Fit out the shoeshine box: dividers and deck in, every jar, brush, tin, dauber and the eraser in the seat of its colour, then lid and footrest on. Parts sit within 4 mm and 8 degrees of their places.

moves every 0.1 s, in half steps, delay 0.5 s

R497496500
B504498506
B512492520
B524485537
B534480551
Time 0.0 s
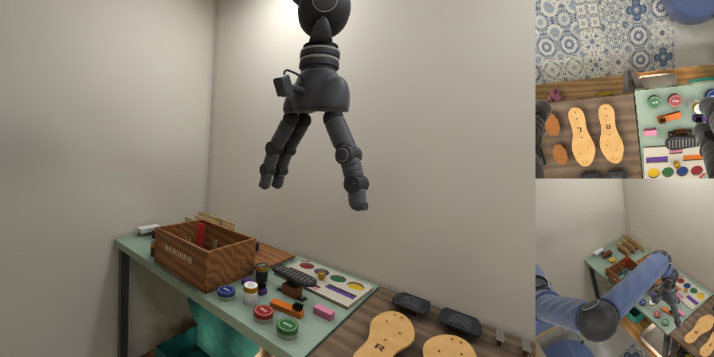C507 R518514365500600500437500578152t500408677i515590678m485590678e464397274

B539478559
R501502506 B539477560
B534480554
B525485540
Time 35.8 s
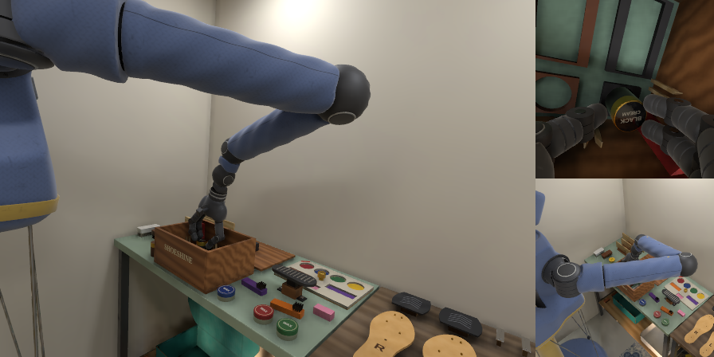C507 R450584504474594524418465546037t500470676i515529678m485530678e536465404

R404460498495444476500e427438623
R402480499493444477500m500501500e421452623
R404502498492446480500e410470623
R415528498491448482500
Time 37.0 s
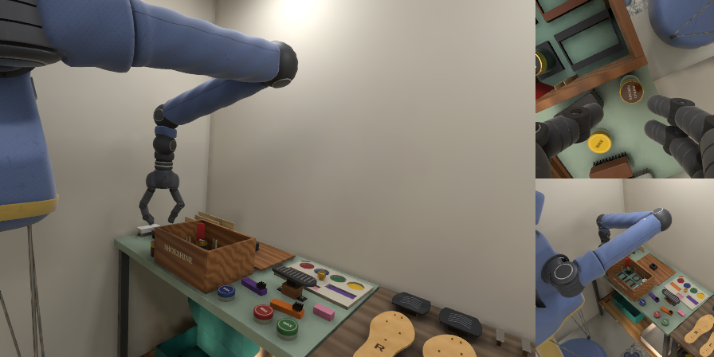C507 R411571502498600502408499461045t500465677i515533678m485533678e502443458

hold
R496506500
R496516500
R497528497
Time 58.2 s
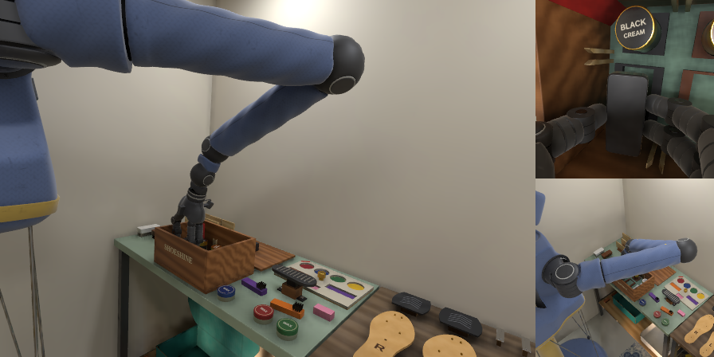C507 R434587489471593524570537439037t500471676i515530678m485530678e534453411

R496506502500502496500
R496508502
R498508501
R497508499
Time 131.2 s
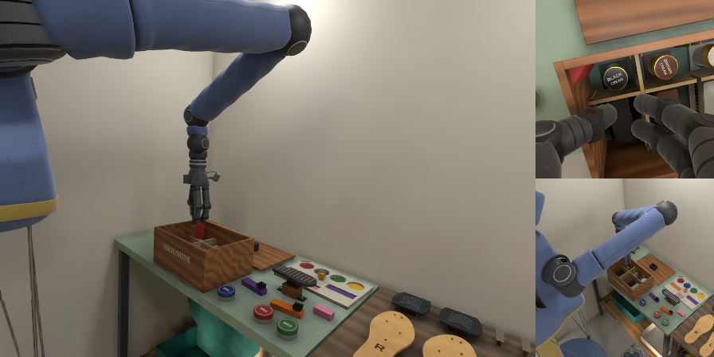C507 R444565504503600495550494414017t500480676i515519677m485519678e508423446

R497518598502558499500
R497522598502558499500
R498524600502556499500
R496528601502550499500
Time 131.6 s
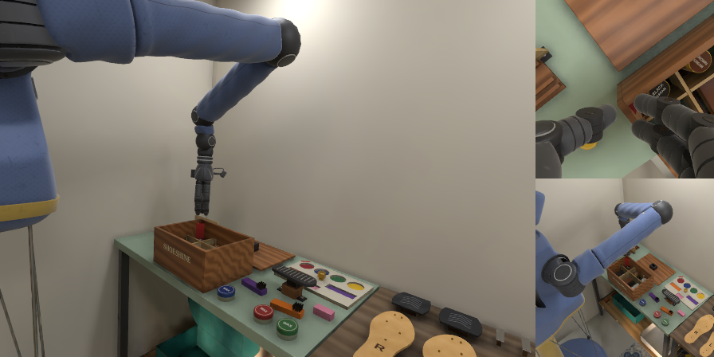C507 R444564526501600495509495401017t500480676i515519677m485519678e502429454

R495528593502542499500
R496526580502532499500
R497520555502520499500
R497512536504510498500
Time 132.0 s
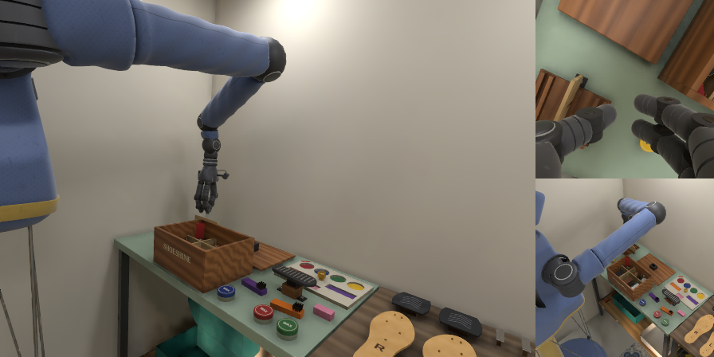C507 R444569550498600495461494408017t500480676i515519677m485519678e491441468

R499504518
hold
hold
hold
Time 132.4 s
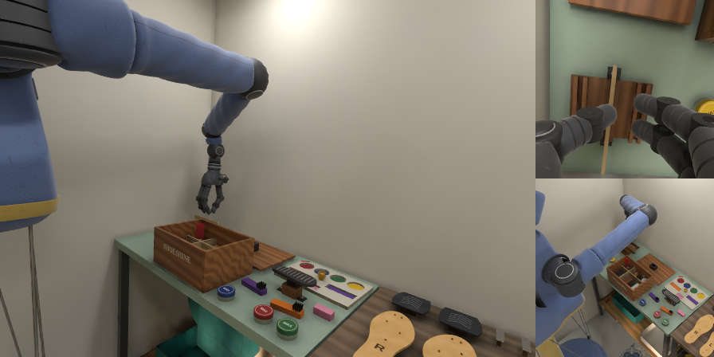C507 R444575569496600495437493423017t500480676i515519677m485519678e480450477

hold
hold
hold
R499498498
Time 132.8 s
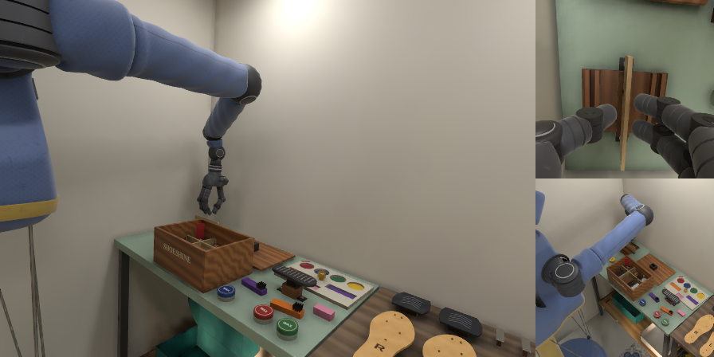C507 R444576572496600496435494425017t500480676i515519677m485519678e478451478

hold
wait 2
R489506505
R480514510
R466524518
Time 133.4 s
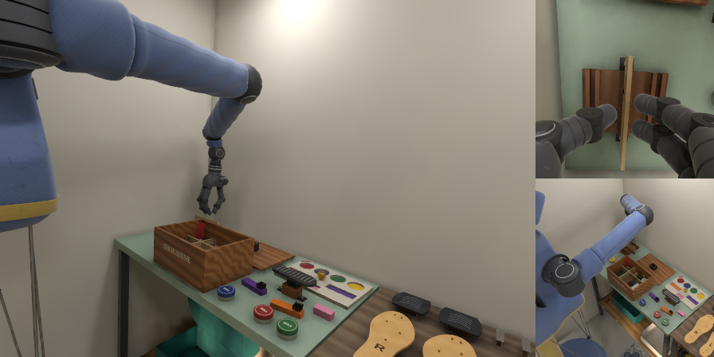C507 R444576572496600496435495424017t500480676i515519677m485519678e479451478

R458528524
R464530517
R483528507
R496524500e486516508
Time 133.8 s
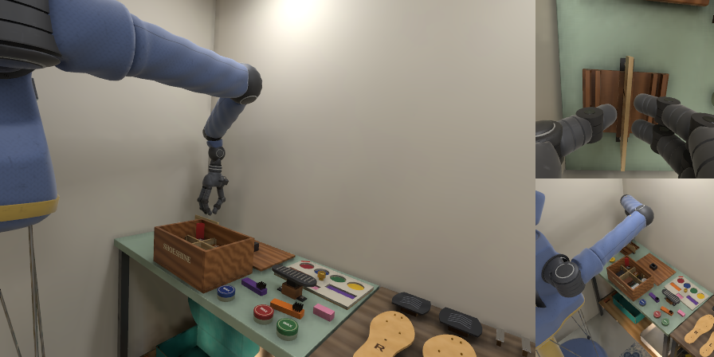C507 R443576573496600496435495424017t500480676i515519677m485519678e478452478

R499520498
hold
R497502499
hold
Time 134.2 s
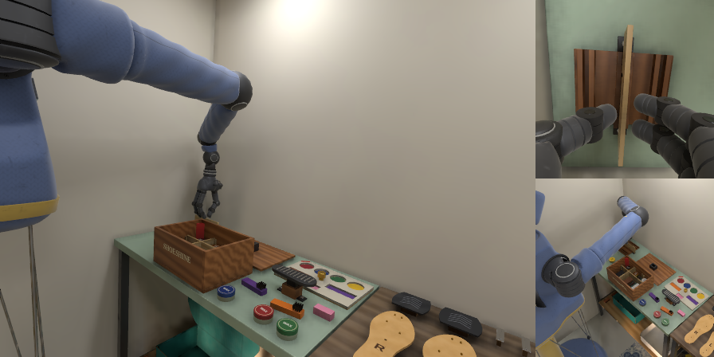C507 R436583577496600496435495424017t500480676i515519677m485519678e470458483

R497498499t500503500i500497500m500496500
Rt500504500
Ri500496500m500496500
Rt500504500i500496500m500496500
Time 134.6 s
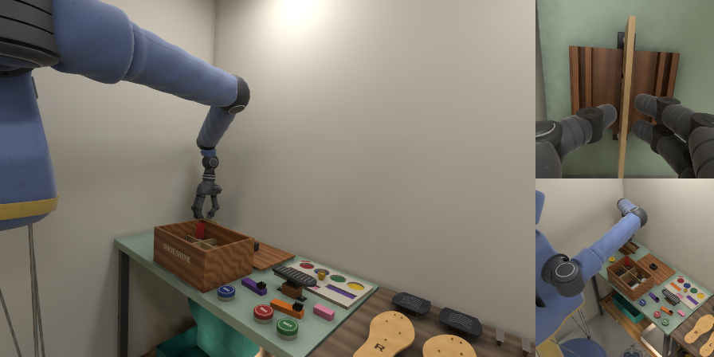C507 R436587577496600496435495424017t500480676i515519677m485519678e469459483

Rt500504500m500496500
Rt500504500i500496500m500496500
Rt500504500i500496500m500495500
Rt500499500m500501500
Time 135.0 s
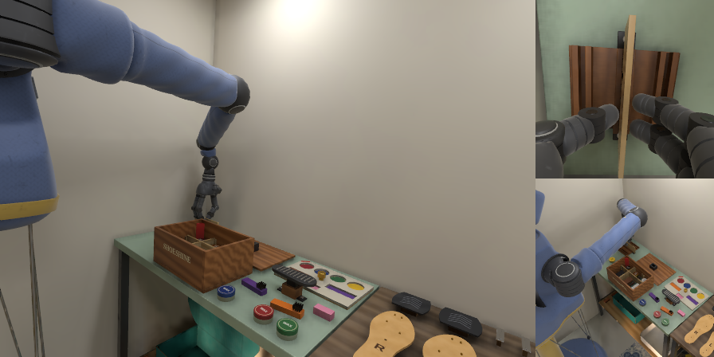C507 R436587577496600496435495424011t500483676i515517677m485516678e470459483

Rt500504498i500498499m500497498
Rt500513494i500492496m500490495
Rt500522490i500486494m500484493
Rt500522488i500484492m500482492
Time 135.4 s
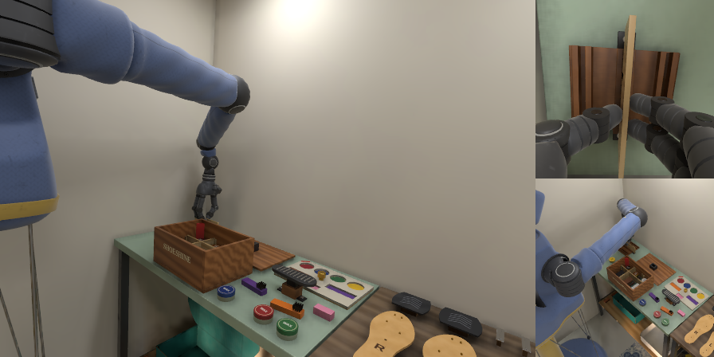C507 R436587577496600496435495424004t500486676i515513678m485512678e470459483

Rt500521489
Ri500483492
hold
Ri500484493
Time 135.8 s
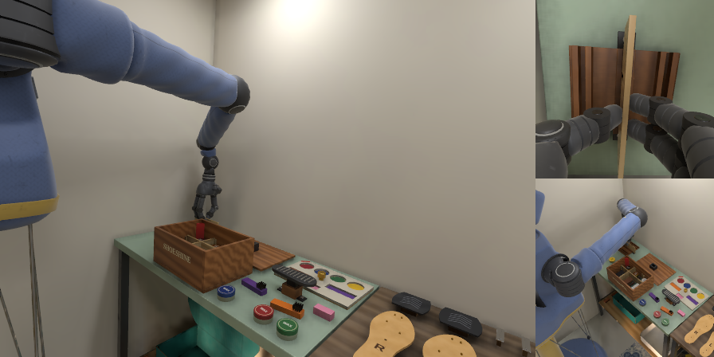C507 R436587577496600496435495424001t500488676i515512677m485511677e470459483

hold
R497496499
R497486499
R497472497
R499448492500496500500
R502426480500488500500
R508414456500478500500
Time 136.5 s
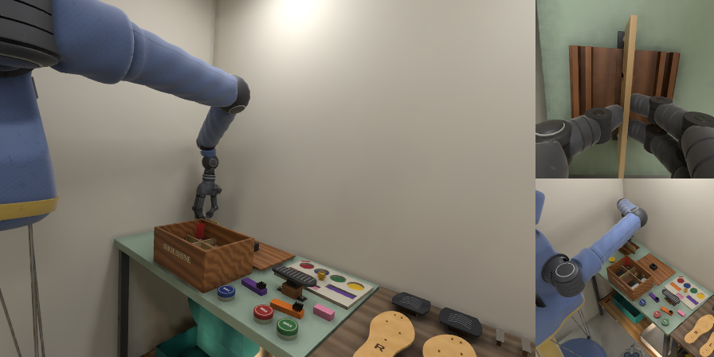C507 R436587577496600496435495424000t500489675i515511677m485511677e470459483

R512414430500468500500
R519424410500460500500
R522436400500456500500
R523450393497452499500e561436438
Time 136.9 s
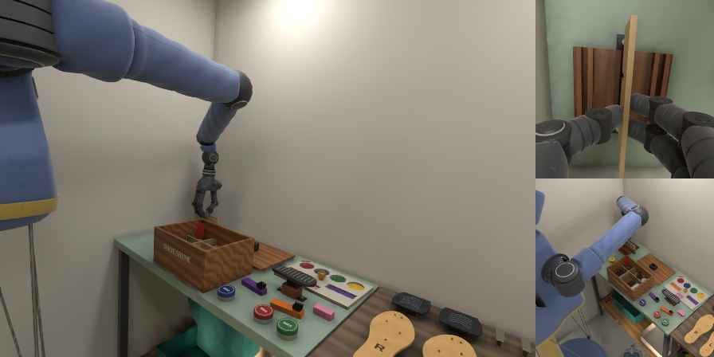C507 R436580576496600496436495423000t500489675i515511677m485511677e471455482

R522458391497448499500e555440439
R522466391498446501500e557448433
R522472391498446501500
R523480387497444499500
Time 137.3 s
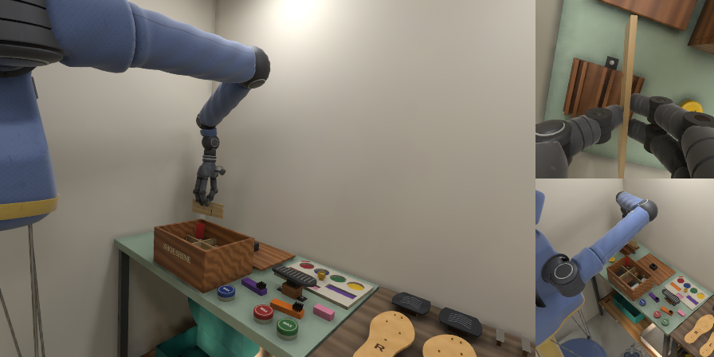C507 R440562558498600497461497408000t500489675i515511677m485511677e488436469

R523484387497444499500
R525486388496446500500
R525490386496446500500e545470430
R525494386497448499500e540472429
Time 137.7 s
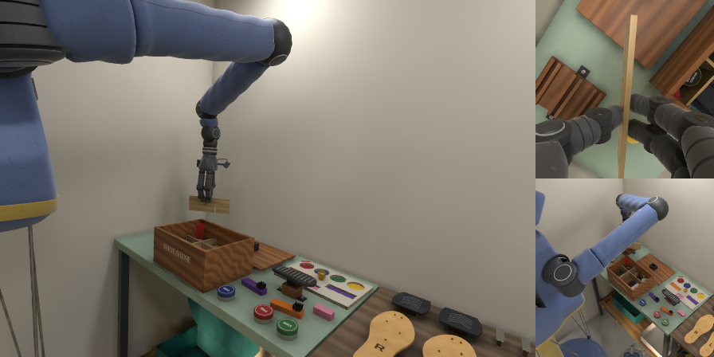C507 R445555538500600497493497400000t500489675i515511677m485511677e498426458

R524500384497450499500e541480427
R526504385496454500500e544490423
R526508385496460500500e542496424
R522510400498468501500e536502431
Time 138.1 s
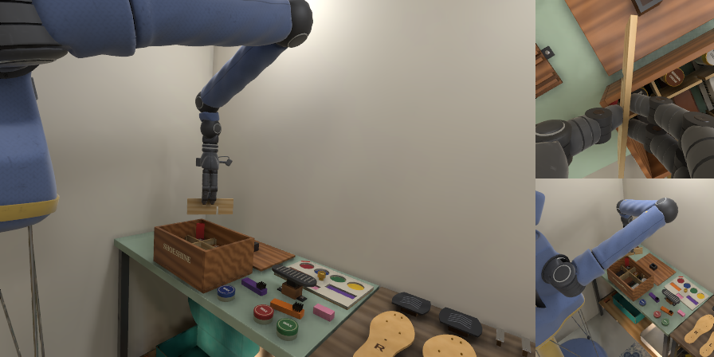C507 R451552514502600497533497406000t500489675i515511677m485511677e508418443

R516514418498476501500
R510516446497486499500
R505514470497494499500
R499508487
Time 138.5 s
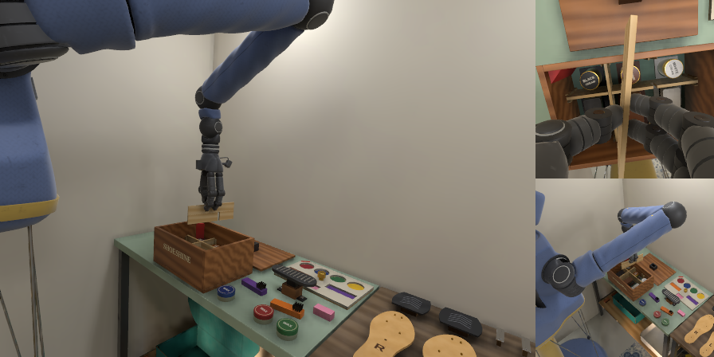C507 R457553487503600497566496425000t500489675i515511677m485511677e520412423

hold
hold
hold
R496498500499500498500
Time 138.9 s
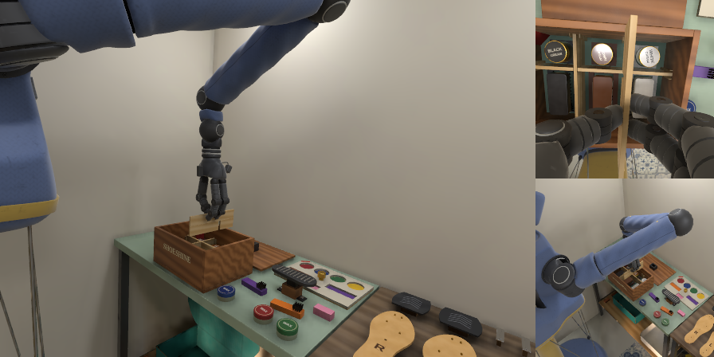C507 R461556474504600497575495434000t500489675i515511677m485511677e524414415

R496502500498498496500
R496506500498498494500
R497506499498500496500
R497506499
R499508498
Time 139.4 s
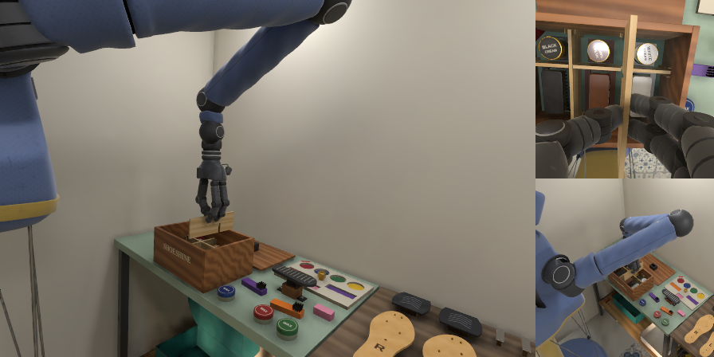C507 R461557473504600497575495434000t500489675i515511677m485511677e525414414

R497506499i500483492
R497502499
hold
hold
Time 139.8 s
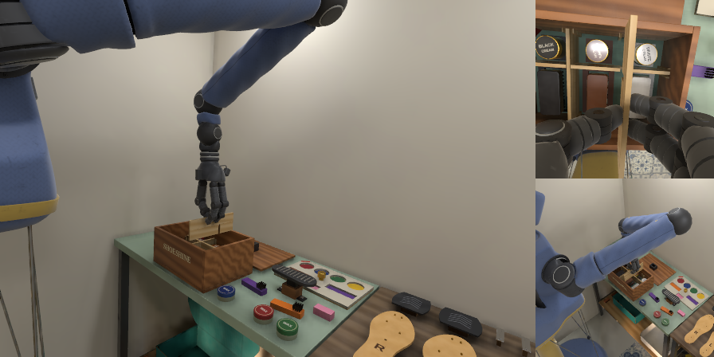C507 R460558473506600495575492434000t500489675i515511677m485511677e523414418

hold
R497506499
R497518499
R496532502
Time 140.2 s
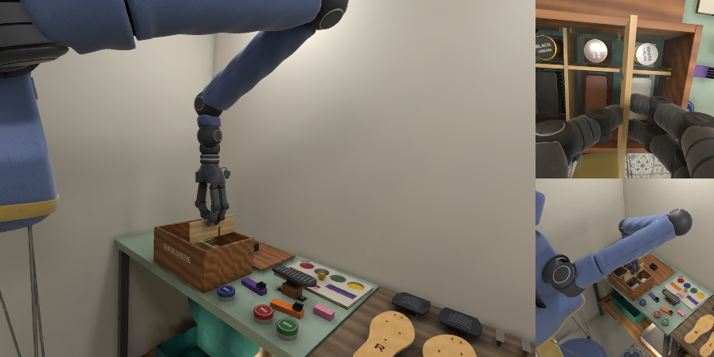C507 R461560473506600495575492434000t500489675i515511677m485511677e523416418

R496540502e513550505
R497534499e518556497
R499522498e520548490
R497508499
hold
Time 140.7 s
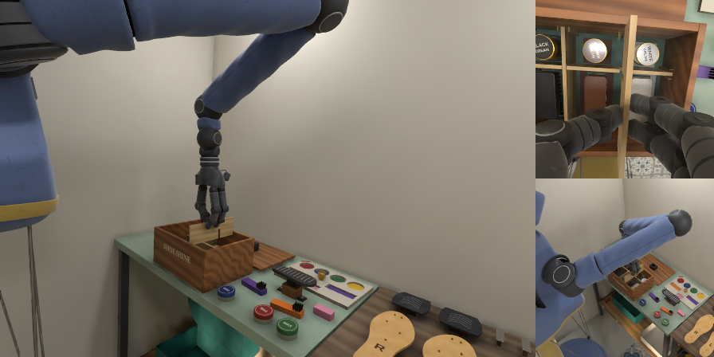C507 R461563473506600495575492434000t500489675i515511677m485511677e524417419

hold
hold
hold
R497500499
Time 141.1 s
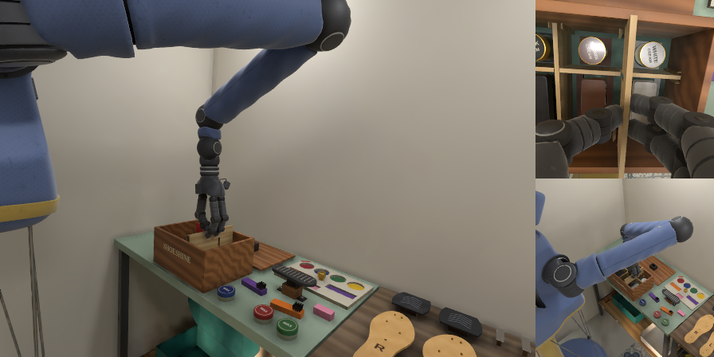C507 R461570473506600495575492434000t500489675i515511677m485511677e526428420

R496504500
R496506500
R496506502
R497508499
R497510499
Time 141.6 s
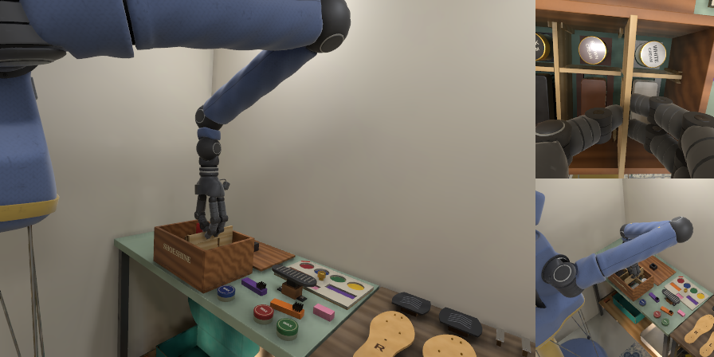C507 R461570473506600495575492434000t500489675i515511677m485511677e526428420

R497510499
R496508500
R496508500
R497508499
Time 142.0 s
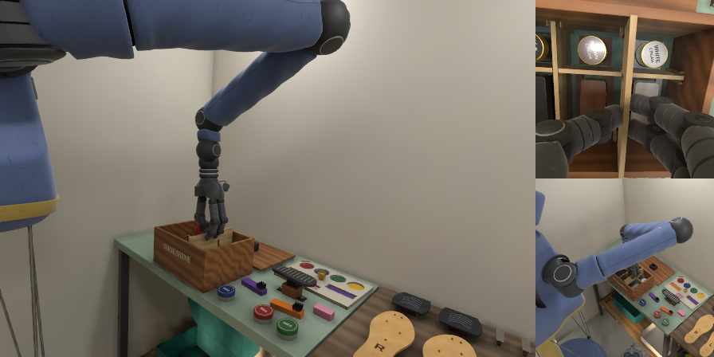C507 R460571474506600495575492434000t500489675i515511677m485511677e526429421

R498508501
R498510501
R497510499
R497510499
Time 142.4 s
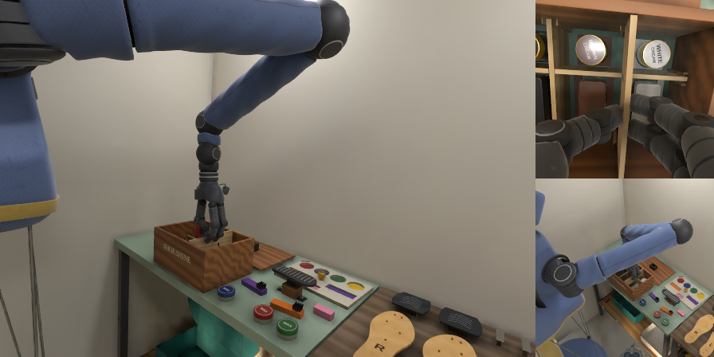C507 R460574473506600495575492434000t500489675i515511677m485511677e526431421

R496508500
R496508500
R497508499
R498508501
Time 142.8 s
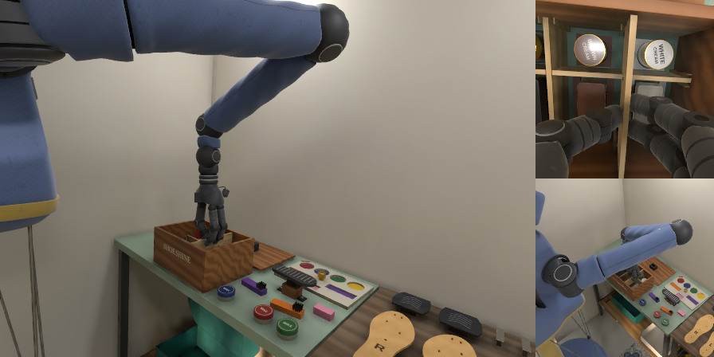C507 R460577473506600495575492434000t500489675i515511677m485511677e526433422

R497508499
R496510500
R496510500
R497510499
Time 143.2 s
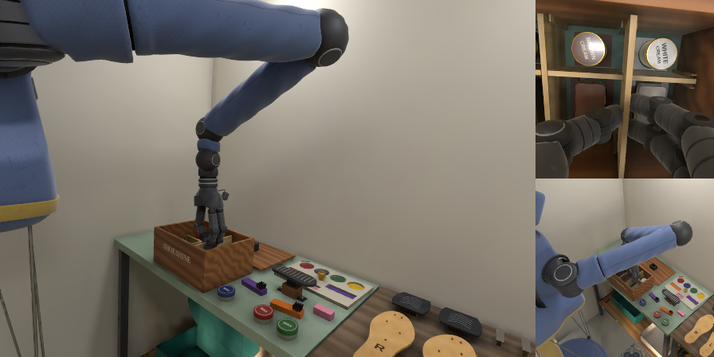C507 R460579473506600495575492434000t500489675i515511677m485511677e527435422

R497508499
R497508499
R497508499
R497510499
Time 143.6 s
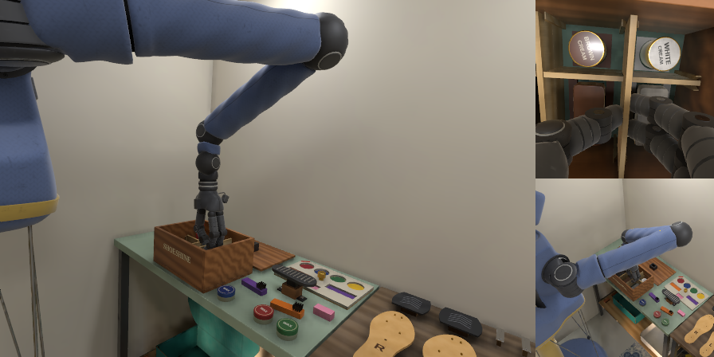C507 R460582473506600495575492434000t500489675i515511677m485511677e527437423

R497510499e502506499
R497508499
R496504502
hold
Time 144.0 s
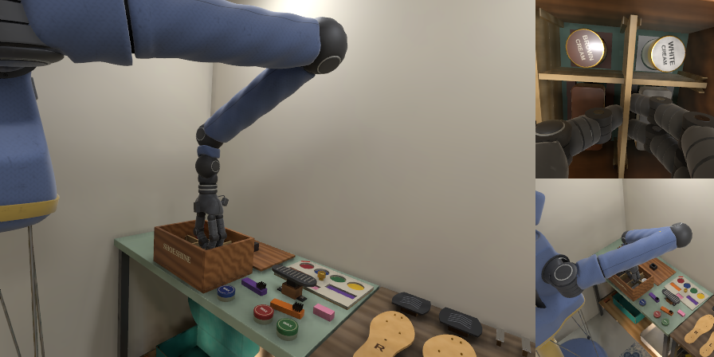C507 R460584473506600495575492434000t500489675i515511677m485511677e527439424

hold
hold
Rt500510495i500491496m500491496
Rt500501500i500499500m500499500
